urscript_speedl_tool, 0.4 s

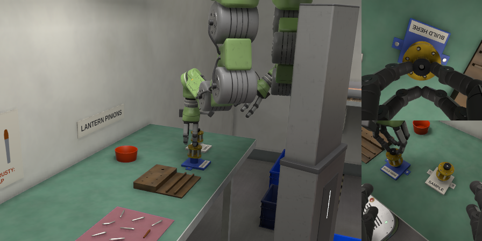R 262 391 1641, -73 68 -10, -22 -8 97, 126, tips 18 -74 147, 18 74 147, -18 74 147, -18 -74 147. L 50 510 1506, 0 100 -1, -9 -1 -100, 20, tips 18 17 146, 18 -18 146, -18 -6 142, -18 6 142. Base. Camera 1407, 1 27 96, 100 -2 0

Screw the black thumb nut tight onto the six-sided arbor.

speedl(in_tool([-0.001, 0.000, 0.000, 0.00, 0.00, 0.00]), a=5) # right
rq_move(0) # right
set_thumb([0.000, 0.000, 0.000]) # right
set_index([0.000, 0.000, 0.000]) # right
set_middle([0.000, 0.000, 0.000]) # right
set_ring([0.000, 0.000, 0.000]) # right
speedl(in_tool([0.013, -0.032, 0.000, 0.01, 0.00, 2.08]), a=5) # left
rq_move(246) # left
set_thumb([0.000, 0.000, 0.000]) # left
set_index([0.000, 0.000, 0.000]) # left
set_middle([0.000, 0.000, 0.000]) # left
set_ring([0.000, 0.000, 0.000]) # left
set_base([0.000, 0.000, 0.000])
